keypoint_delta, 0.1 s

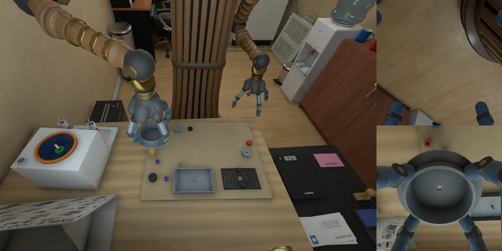R -121 543 432, 0 100 0, 69 0 -73, 99, tips 0 -59 178, 59 0 178, 0 59 178, -59 0 179. L 422 740 841, 11 99 0, -97 10 -22, 195, tips 0 110 179, 110 0 179, 0 -110 179, -110 0 179. Base. Camera 1492, 3 76 65, 100 -4 0

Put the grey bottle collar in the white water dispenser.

R452478487509499490488501512t500516496i477500495m500477495r522500495 L500500500 B500500500
